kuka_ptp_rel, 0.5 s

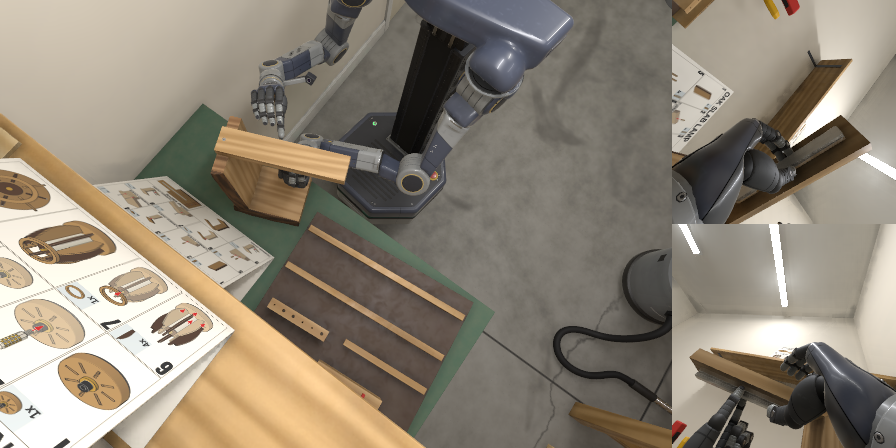R joints 52 15 -53 109 129 -38 -90, 483 -65 1180, 62 79 -1, 1 0 100, 54, tips 15 13 125, 20 82 125, 4 82 125, -12 82 121, -27 84 109. L joints -6 39 -62 65 -106 -93 -86, 509 26 1157, 5 5 100, -86 -51 7, 12, tips 16 -34 124, 24 -60 126, 7 -61 125, -11 -43 56, -22 -42 51. Torso joints 584. Base. Camera 714 353 2103, -17 -17 -97, -71 71 0

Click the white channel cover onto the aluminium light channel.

R: GRIP(54.3)
L: PTP_REL {A1 0.74, A2 0.52, A3 -0.47, A4 -0.93, A5 -1.14, A6 0.22, A7 0.98}
L: GRIP(0.0)
